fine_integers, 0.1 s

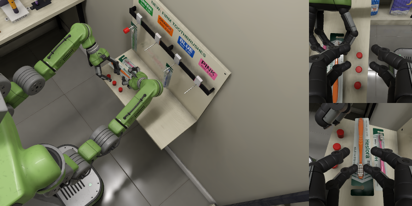R 618 68 90, 6 71 -70, 97 14 21, 36, tips 18 -26 147, 18 26 146, -18 11 147, -18 -12 147. L 539 106 139, 13 -69 -72, -99 -7 -12, 36, tips 18 26 147, 18 -26 147, -18 -26 147, -18 26 147. Base. Camera 176 -468 1389, 32 24 -92, 76 -64 10
61826,6794,8983,-15909,-20011,-8873,3618,1845,-2598,14665,1842,2620,14646,-1842,1137,14685,-1842,-1187,14737,53922,10633,13910,18321,-18000,8606,3632,1842,2633,14681,1842,-2599,14662,-1842,-2599,14662,-1842,2599,14663,0,0,0

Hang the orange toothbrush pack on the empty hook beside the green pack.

62302,6628,13320,-14863,-23208,-9820,3611,1845,-2594,14667,1842,2611,14651,-1842,-582,13867,-1842,428,14056,53932,10638,13902,18328,-18014,8616,3668,1842,2574,14704,1842,-2633,14670,-1842,-2633,14670,-1842,2634,14670,-3,-1,-1
